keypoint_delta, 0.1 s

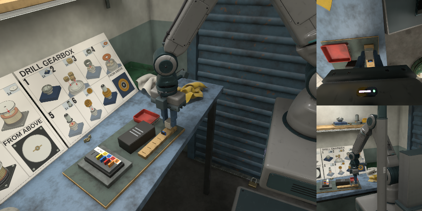R 3 501 641, 1 100 0, 79 -1 -62, 24. Base. Camera 557, -4 56 83, 100 7 0

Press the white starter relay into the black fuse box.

R492473496507500499494500498 B500500500
